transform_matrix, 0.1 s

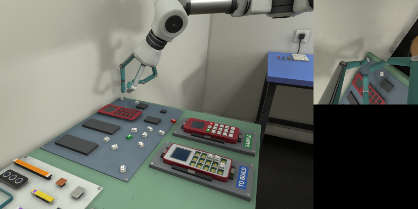R 717 65 840, 53 25 -81, -74 -34 -59, 9, tips 0 0 200, 13 8 146, -14 8 146. Base. Camera 117 402 1105, 70 -57 -43, -63 -78 -1
matrix: 0.420 -0.736 0.532 0.717 -0.908 -0.339 0.247 0.065 -0.001 -0.587 -0.810 0.840; gripper: 0.009; thumb: 0.000 0.000 0.200; index: 0.013 0.008 0.146; middle: -0.014 0.008 0.146
base: 0.000 0.000 0.000

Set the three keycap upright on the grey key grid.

matrix: 0.419 -0.727 0.544 0.725 -0.908 -0.334 0.253 0.068 -0.002 -0.600 -0.800 0.833; thumb: 0.000 0.001 0.200
